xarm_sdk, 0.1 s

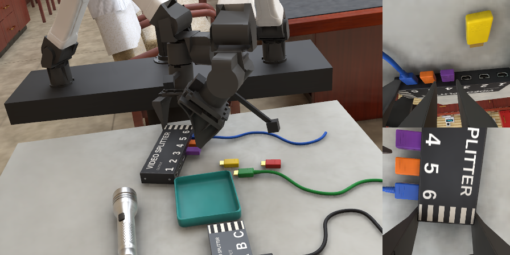R 336 35 19, 21 -5 -98, -23 -97 1, 70. L 434 87 39, -14 -65 -75, 98 -21 0, 27. Camera 1270 110 513, -88 -5 -47, 1 99 -11
right.set_servo_cartesian([335.7, 34.6, 19.2, 179.7, -12.4, -13.0])
right.set_gripper_position(792)
left.set_servo_cartesian([434.2, 86.9, 39.2, 179.9, 41.4, 77.8])
left.set_gripper_position(304)

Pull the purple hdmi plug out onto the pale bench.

right.set_servo_cartesian([335.6, 34.5, 19.3, 179.7, -12.4, -13.0])
right.set_gripper_position(676)
left.set_servo_cartesian([433.8, 81.2, 32.3, 179.7, 41.4, 77.2])
